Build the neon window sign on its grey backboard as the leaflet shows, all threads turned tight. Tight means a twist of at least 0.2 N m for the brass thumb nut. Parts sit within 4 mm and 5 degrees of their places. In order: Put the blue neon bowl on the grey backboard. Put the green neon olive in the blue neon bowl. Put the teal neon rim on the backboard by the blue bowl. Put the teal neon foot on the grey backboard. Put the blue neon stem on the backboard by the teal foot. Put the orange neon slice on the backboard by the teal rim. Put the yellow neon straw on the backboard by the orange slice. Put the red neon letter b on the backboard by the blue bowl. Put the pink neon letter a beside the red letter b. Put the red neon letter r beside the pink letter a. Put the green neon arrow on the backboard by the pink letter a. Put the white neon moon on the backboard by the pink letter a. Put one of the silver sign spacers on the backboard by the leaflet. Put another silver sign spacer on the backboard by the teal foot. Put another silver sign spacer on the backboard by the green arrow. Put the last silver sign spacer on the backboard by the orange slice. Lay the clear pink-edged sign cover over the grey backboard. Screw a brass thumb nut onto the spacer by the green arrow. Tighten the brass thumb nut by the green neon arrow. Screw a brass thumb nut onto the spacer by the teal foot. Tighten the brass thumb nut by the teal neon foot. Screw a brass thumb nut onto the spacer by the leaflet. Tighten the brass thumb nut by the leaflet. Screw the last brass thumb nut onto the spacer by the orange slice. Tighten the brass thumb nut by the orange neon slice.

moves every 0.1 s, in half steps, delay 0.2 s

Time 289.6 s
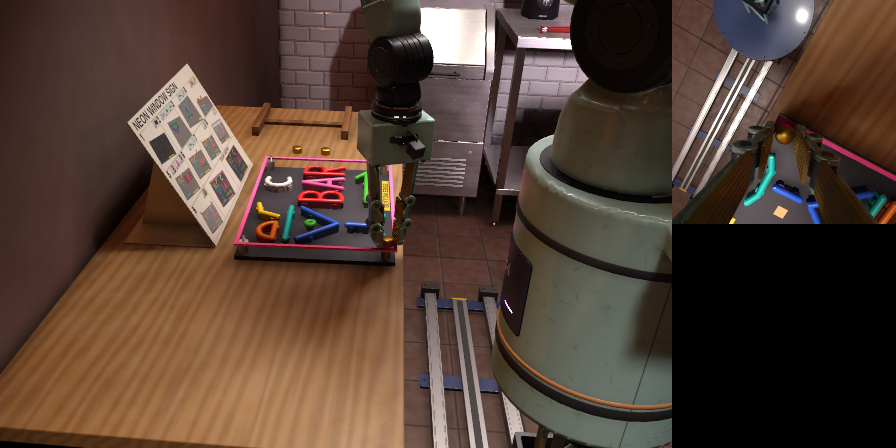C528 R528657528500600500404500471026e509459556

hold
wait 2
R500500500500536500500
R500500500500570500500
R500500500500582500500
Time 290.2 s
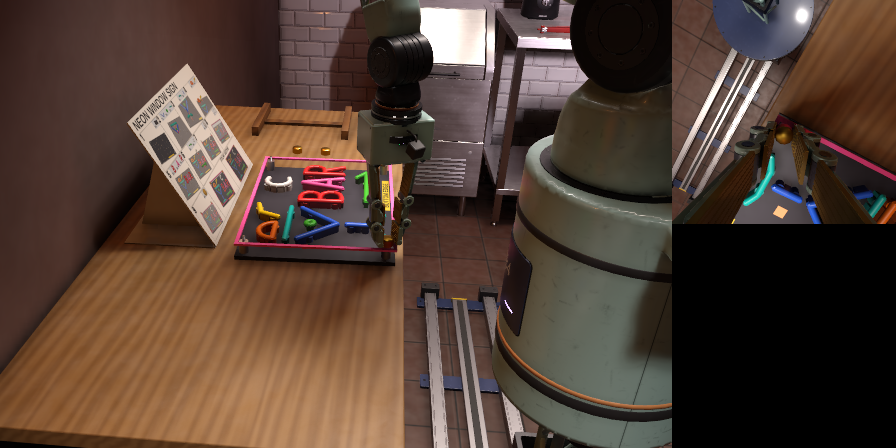C528 R528657528500600500402500480025e509459556

R500500500500580500500
R500500500500580500500
R500500500500582500500
R500500500500582500500
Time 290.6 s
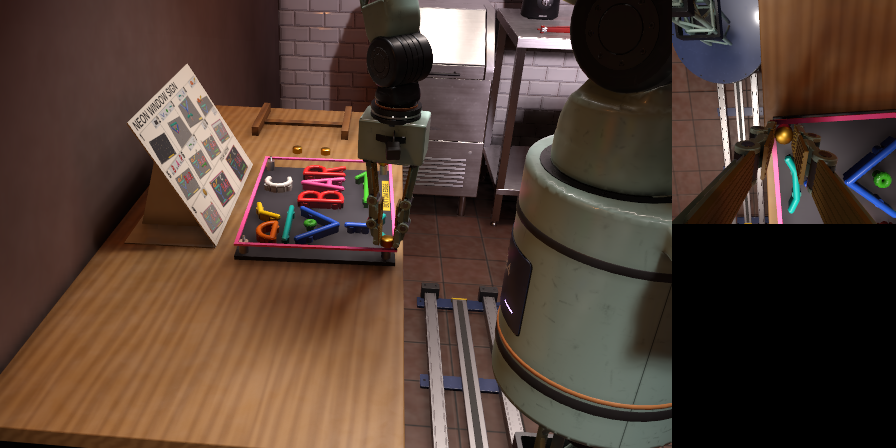C528 R528657528500600500405500533025e509459555

R500500500500580500500
R500500500500582500500
R500500500500582500500
R500500500500582500500
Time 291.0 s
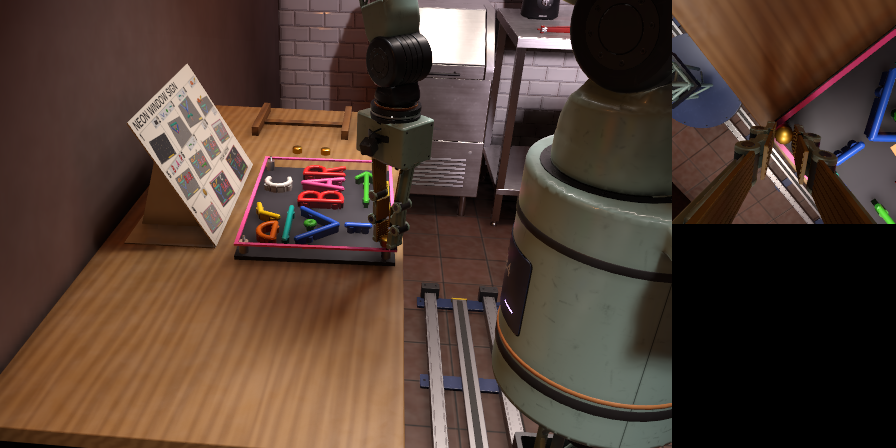C528 R528657528500600500448500585025e509459555

R500500500500582500500
R500500500500580500500
R500498500500580500500
R500498500502582501500
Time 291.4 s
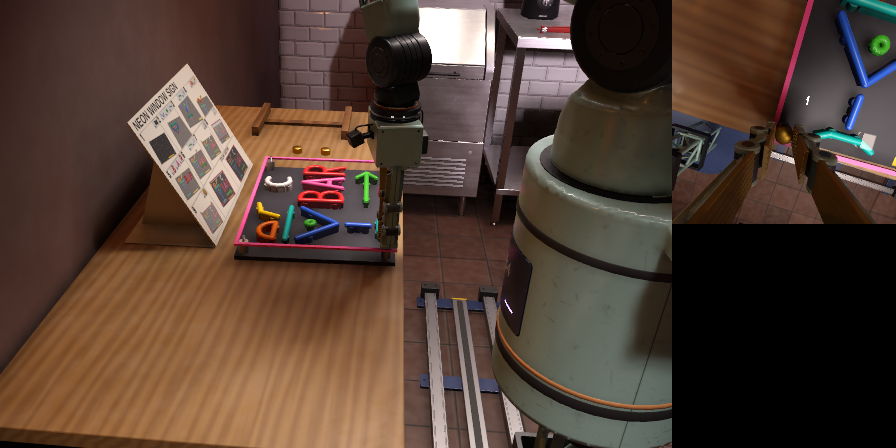C528 R528657528500600500499500600025e509459555

R500498500502582501500
R500498500500582500500
R500498500498582499500
R500498500500582500500
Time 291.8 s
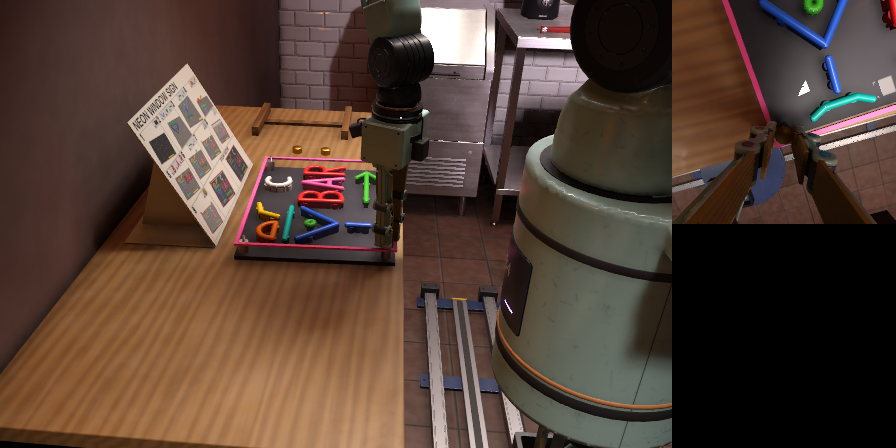C528 R528657528499600501556500583025e509460556

R500498500502580501500
R500498500502580501500
R502498501497582500500
R502498501500582500500
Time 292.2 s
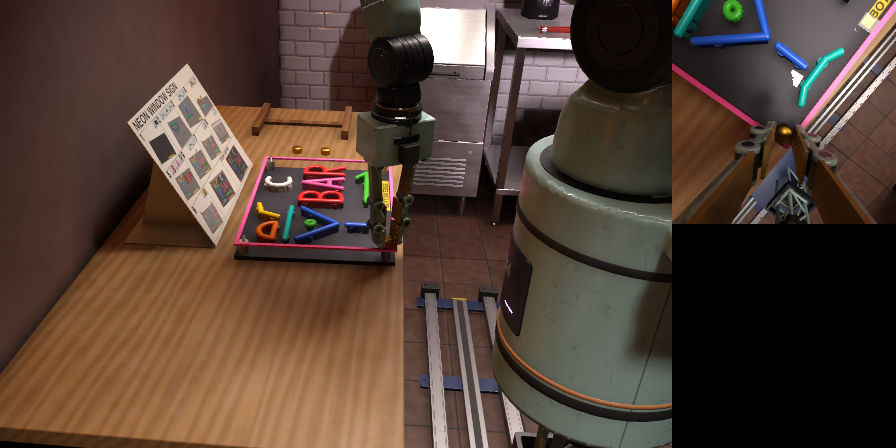C528 R528657528500600501593500536025e509460555

R500498500500580500500
R500498500503580500500
R500498500500582500500
R500498500500582500500
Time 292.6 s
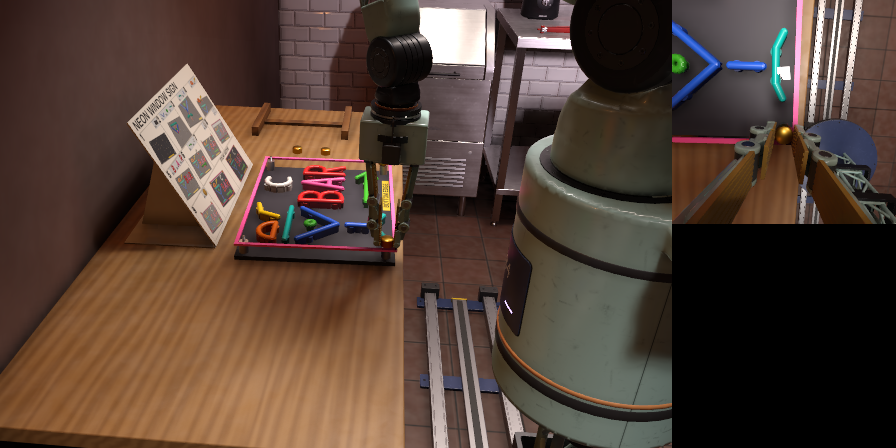C528 R528657528500600500597500476025e509459556

R502498501499580502500
R502498501500580500500
R502498501500582500500
R500498500501582498500
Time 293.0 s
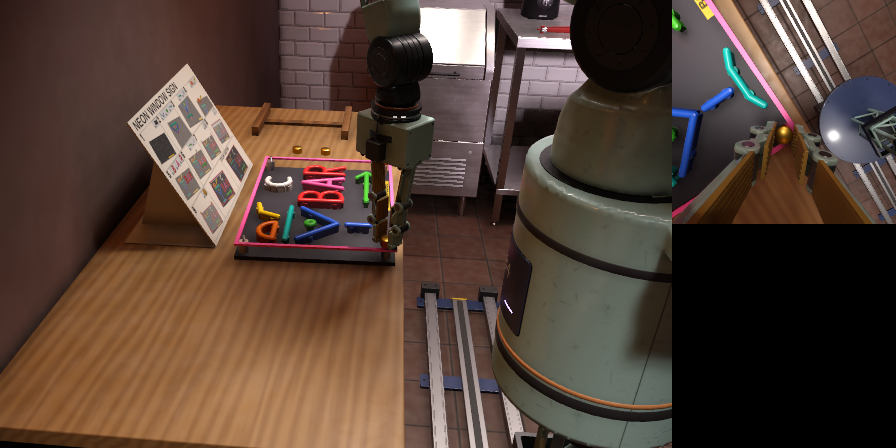C528 R528657528500600500566500425025e510459556

R500498500501582498500
R500498500500580500500
R502498501500580503500
R503498500502582501500
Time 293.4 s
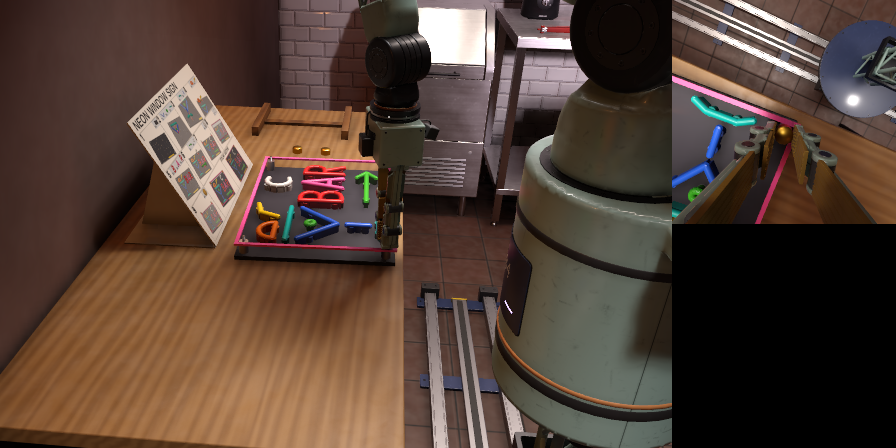C528 R528657528501600500510500401025e509459555

R502498501500582497500
R500498500500580497500
R501498498500570500510
R501498498503540503500
